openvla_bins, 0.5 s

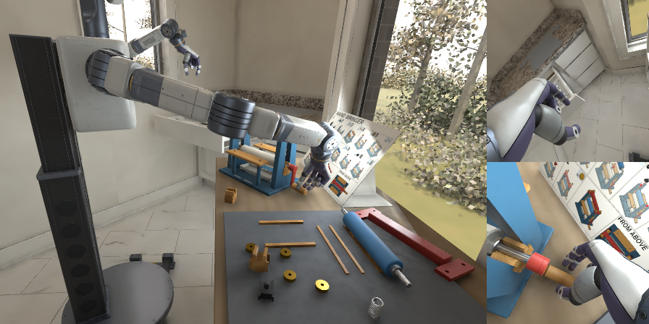R 213 87 905, -49 81 33, 68 12 72, 36, tips 15 21 125, 23 73 126, 6 72 125, -10 42 64, -21 39 59. L -266 -464 1319, -4 94 35, -76 19 -62, 25, tips 15 -19 124, 15 -75 125, 6 -43 74, -10 -41 66, -22 -39 60. Base. Camera 1258, 4 -94 -35

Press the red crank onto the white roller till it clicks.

153 85 111 128 128 128 97 128 128 128 128 128 128 128 128 128 128 127 128 128 128 128 128 128 128 128 128 128 67 128 128 128 128 128 128 128 128 128 128 128 128 128 128 128 128 128 128
